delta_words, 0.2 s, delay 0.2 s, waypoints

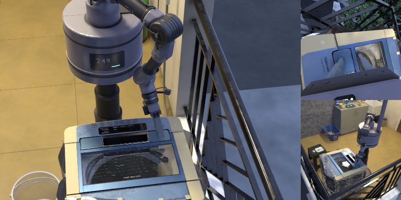R 79 1637 1457, 29 83 -48, 12 -53 -84, 56. Camera 2524, 1 70 71, 100 -2 0

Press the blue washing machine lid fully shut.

R up 50 tipnear 1 open 40
